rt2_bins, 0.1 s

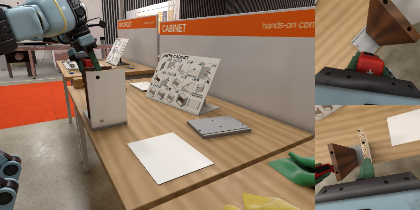R 502 -315 1017, 35 -1 -94, -1 -100 1, 0. L 503 -116 958, 18 -30 -94, -86 -51 0, 42. Base. Camera 329 -1101 1139, 46 83 -33, 88 -48 1

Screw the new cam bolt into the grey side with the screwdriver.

0 128 128 128 128 128 128 255 128 128 128 128 128 128 182 128 128 128
